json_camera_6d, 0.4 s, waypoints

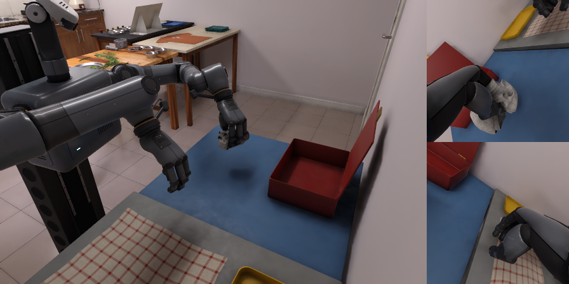R -99 96 708, 1 85 53, 75 34 -57, 21, tips 17 28 123, 25 65 125, 6 65 124, -14 65 121. L 58 -2 910, 7 88 47, -50 -38 78, 9, tips 15 -29 124, 24 -54 126, 6 -55 126, -13 -51 122. Base. Camera 589, -2 -85 -53
{"right": {"position": [-0.099, 0.096, 0.708], "rotation": [0.662, -0.403, 0.632, 0.749, 0.340, -0.568], "gripper": 0.021, "thumb": [0.017, 0.028, 0.123], "index": [0.025, 0.065, 0.125], "middle": [0.006, 0.065, 0.124], "ring": [-0.014, 0.065, 0.121]}, "left": {"position": [0.058, -0.002, 0.910], "rotation": [-0.861, 0.291, -0.418, -0.505, -0.378, 0.776], "gripper": 0.009, "thumb": [0.015, -0.029, 0.124], "index": [0.024, -0.054, 0.126], "middle": [0.006, -0.055, 0.126], "ring": [-0.013, -0.051, 0.122]}, "base": [0.000, 0.000, 0.000]}

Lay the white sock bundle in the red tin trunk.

{"right": {"position": [-0.099, 0.096, 0.708], "rotation": [0.662, -0.403, 0.632, 0.749, 0.341, -0.568], "gripper": 0.021, "thumb": [0.017, 0.028, 0.123], "index": [0.025, 0.066, 0.125], "middle": [0.006, 0.065, 0.124], "ring": [-0.014, 0.065, 0.121]}, "left": {"position": [0.145, -0.014, 0.868], "rotation": [-0.733, 0.385, -0.561, -0.665, -0.226, 0.712], "gripper": 0.000, "thumb": [0.020, -0.063, 0.111], "index": [0.022, -0.034, 0.117], "middle": [0.006, -0.044, 0.121], "ring": [-0.012, -0.044, 0.119]}, "base": [0.000, 0.000, 0.000]}
